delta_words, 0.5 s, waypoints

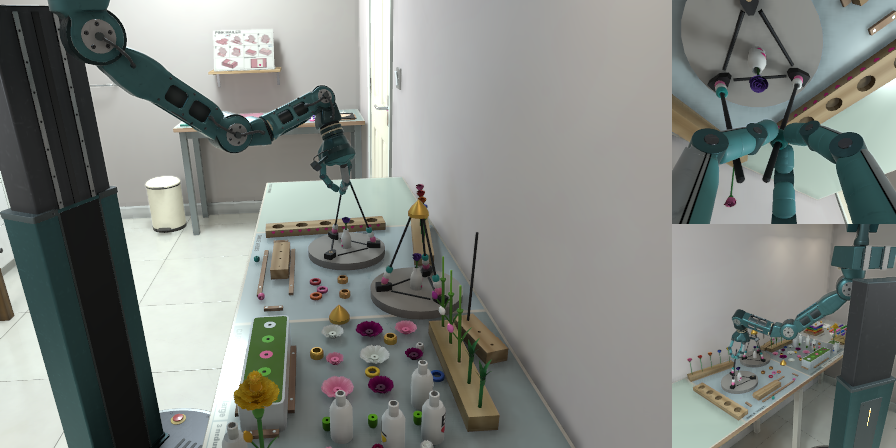R -3 426 1371, 6 95 29, -43 -24 87, 10, tips 0 -15 153, 8 4 152, -14 8 153. Base. Camera 620, -1 36 93, 100 3 0

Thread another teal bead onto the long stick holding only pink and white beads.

R left 9 down 44 away 15 tipnear 1 cw 4 tipright 15 close 2t500502500i505503503m505497498 B500500500
